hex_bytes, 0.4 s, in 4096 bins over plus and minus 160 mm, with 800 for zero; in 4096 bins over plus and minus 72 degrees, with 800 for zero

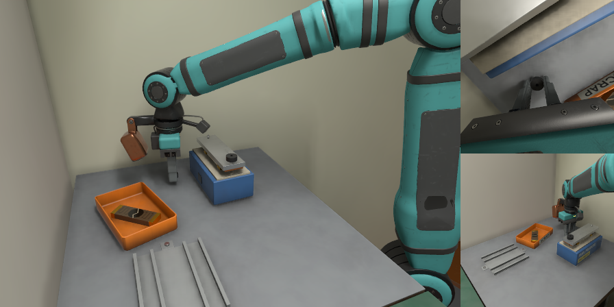R -148 379 700, 0 100 0, 17 0 -99, 25. Camera 402, 0 42 91, 100 0 0

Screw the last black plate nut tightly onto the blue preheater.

8737D751B7FC800398D2F
